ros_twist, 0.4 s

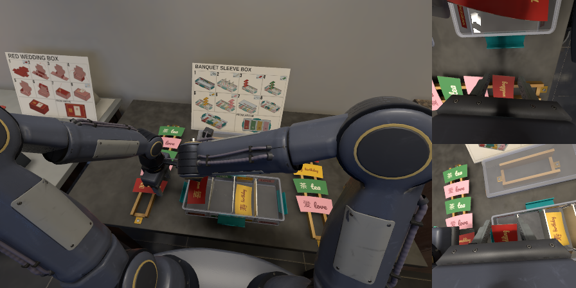R 392 106 128, 50 6 -87, -7 -99 -11, 58. L 353 240 52, 1 0 -100, -99 11 -1, 63. Base. Camera 49 11 654, 65 9 -76, 13 -99 0

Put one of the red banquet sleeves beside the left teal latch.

right_twist: {linear: {x: 0.001, y: 0.000, z: -0.071}, angular: {x: -0.03, y: 0.02, z: 0.04}}
right_gripper: {position: 0.053}
left_twist: {linear: {x: 0.000, y: 0.002, z: -0.033}, angular: {x: 0.00, y: 0.02, z: 0.02}}
left_gripper: {position: 0.063}
cmd_vel: {linear: {x: 0.000, y: 0.000}, angular: {z: 0.000}}
